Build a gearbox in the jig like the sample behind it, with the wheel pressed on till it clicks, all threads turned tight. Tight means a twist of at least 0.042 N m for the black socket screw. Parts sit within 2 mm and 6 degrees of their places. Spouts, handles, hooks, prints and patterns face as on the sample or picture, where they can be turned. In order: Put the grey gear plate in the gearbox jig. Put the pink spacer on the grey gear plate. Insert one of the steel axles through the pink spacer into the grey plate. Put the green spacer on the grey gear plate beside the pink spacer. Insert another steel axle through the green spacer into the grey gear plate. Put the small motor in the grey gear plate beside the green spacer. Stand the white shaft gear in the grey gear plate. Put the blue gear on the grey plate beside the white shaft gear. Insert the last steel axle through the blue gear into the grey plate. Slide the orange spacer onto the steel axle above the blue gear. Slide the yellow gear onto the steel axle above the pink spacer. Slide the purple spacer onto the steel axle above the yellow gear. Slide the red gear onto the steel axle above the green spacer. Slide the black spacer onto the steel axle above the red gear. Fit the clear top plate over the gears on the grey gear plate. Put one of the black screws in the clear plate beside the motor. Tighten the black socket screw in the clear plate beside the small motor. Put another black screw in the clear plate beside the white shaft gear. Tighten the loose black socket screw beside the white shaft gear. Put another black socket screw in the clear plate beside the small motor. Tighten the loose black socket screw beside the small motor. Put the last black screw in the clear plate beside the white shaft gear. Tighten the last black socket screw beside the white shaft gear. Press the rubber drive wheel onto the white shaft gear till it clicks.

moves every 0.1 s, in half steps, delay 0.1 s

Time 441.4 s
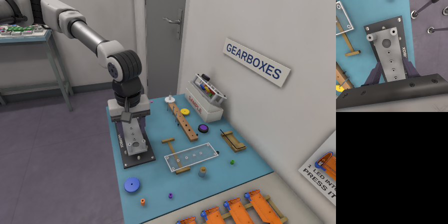C539 R481604350500600501407500464056e408524400

R500508500
R500510500
R500512500
R500512500
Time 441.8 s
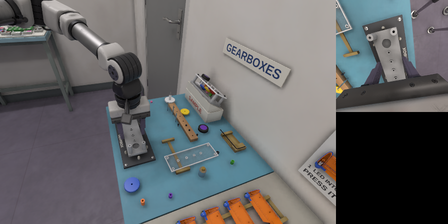C539 R481606350500600501407500464056e408525400

R500512500
R500512500
R500512500
R500508500
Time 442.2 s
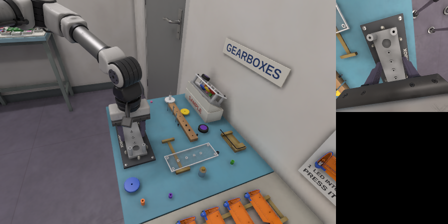C539 R481609350500600501407500464056e409526400

R500500500
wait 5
R500500500500500500510
R500500500500500500509
hold
hold
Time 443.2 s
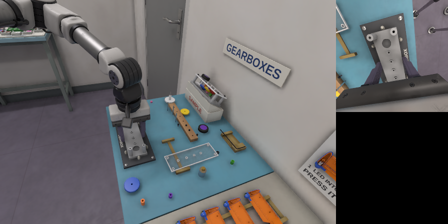C539 R481609350500600500407500464056e409526400

hold
hold
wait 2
R500486500
R500470500500500500460
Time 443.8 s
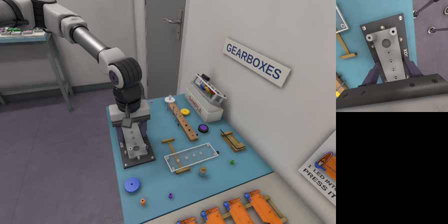C539 R481608350500600500407500464065e409526400

R499454501500500500460
R502446507500500500460
R505450527
R509462552
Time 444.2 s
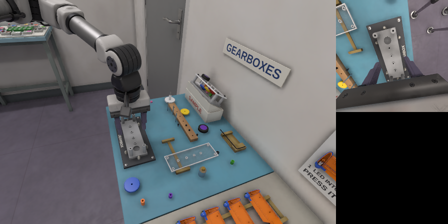C539 R481598352500600501407500464050e407520400

R516480580500500500472
R521494598
R523502608
R523506608
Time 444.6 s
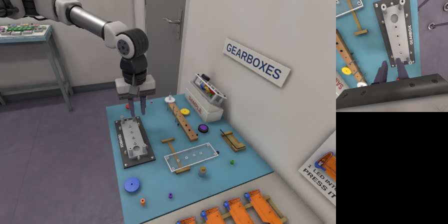C539 R485595371500600500407500464022e401518401

R523510608
R521514607
R521518604
R519524597
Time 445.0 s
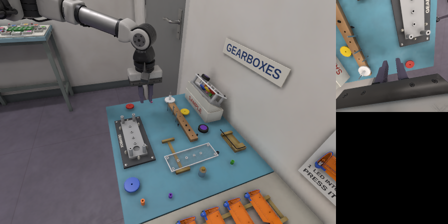C539 R489598393500600500407500464022e401521401

R516532577
R511538556
R508534529
R505526513
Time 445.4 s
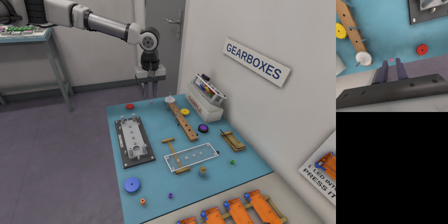C539 R492604405500600500407500464022e403525401

hold
R500504500
hold
hold
hold
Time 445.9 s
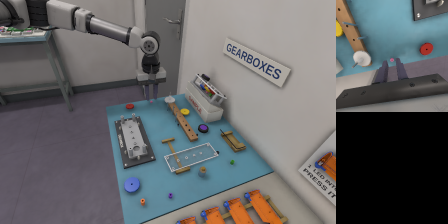C539 R492606405500600501407501464022e404526401

R500510500
R500520500
R499524499
R500518500500498500500
R500510500
